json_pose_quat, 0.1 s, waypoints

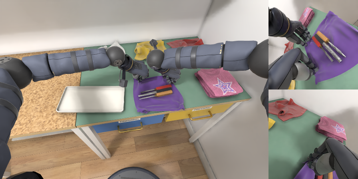R 617 -125 846, 27 7 -96, 27 -96 0, 0, tips 15 34 124, 23 45 124, 4 46 125, -12 47 122, -28 49 110. L 574 20 848, 27 7 -96, -23 97 0, 0, tips 10 -46 123, 20 -47 124, 4 -57 124, -12 -51 122, -27 -53 109. Base. Head 5 52. Camera 125 7 1343, 61 5 -79, 9 -100 0
{"right": {"position": [0.617, -0.125, 0.846], "rotation": [0.017, -0.981, -0.134, -0.142], "gripper": 0.000, "thumb": [0.015, 0.034, 0.124], "index": [0.023, 0.045, 0.124], "middle": [0.004, 0.046, 0.125], "ring": [-0.012, 0.047, 0.122], "little": [-0.028, 0.049, 0.110]}, "left": {"position": [0.574, 0.020, 0.848], "rotation": [0.141, -0.116, 0.983, 0.019], "gripper": 0.000, "thumb": [0.010, -0.046, 0.123], "index": [0.020, -0.047, 0.124], "middle": [0.004, -0.057, 0.124], "ring": [-0.012, -0.051, 0.122], "little": [-0.027, -0.053, 0.109]}, "base": [0.000, 0.000, 0.000], "head": [0.086, 0.906]}

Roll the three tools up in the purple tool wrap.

{"right": {"position": [0.605, -0.128, 0.850], "rotation": [0.026, -0.971, -0.131, -0.199], "thumb": [0.017, 0.051, 0.118], "index": [0.020, 0.037, 0.120], "middle": [0.005, 0.042, 0.123]}, "left": {"position": [0.560, 0.013, 0.853], "rotation": [0.202, -0.121, 0.971, 0.031], "thumb": [0.015, -0.048, 0.122], "index": [0.021, -0.049, 0.124], "middle": [0.005, -0.058, 0.124]}, "base": [-0.001, 0.000, 0.000], "head": [0.075, 0.899]}
